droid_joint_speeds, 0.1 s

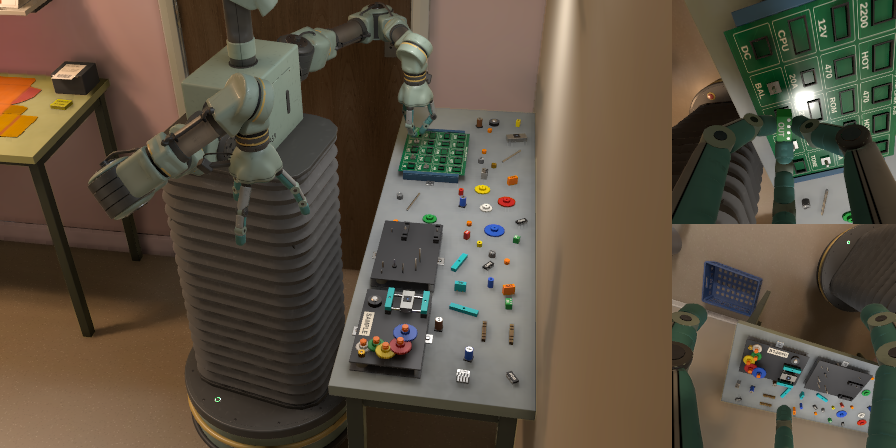R joints 169 77 -130 113 -136 165 52, 285 -444 321, 0 0 -100, 0 100 0, 142, tips 0 -82 147, 71 41 147, -71 41 147. L joints 72 77 -69 134 -132 117 42, 337 359 78, 3 2 -100, 91 42 4, 13, tips 0 15 146, 13 -7 147, -12 -7 146. Torso joints 342. Base. Camera 905 -1489 1164, -33 74 -59, 92 38 -4

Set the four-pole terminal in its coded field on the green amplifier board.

[0.01, 0.00, -0.01, 0.01, 0.00, 0.01, 0.00, 0.00, 0.000, 0.000, 0.000, 0.000, 0.000, 0.000, 0.000, 0.000, 0.000, -0.27, -0.05, 0.07, 0.02, -0.08, -0.21, 0.73, 1.00, 0.000, 0.000, 0.000, 0.000, 0.000, 0.000, 0.000, 0.000, 0.000, 0.000, 0.000, 0.000, 0.00]
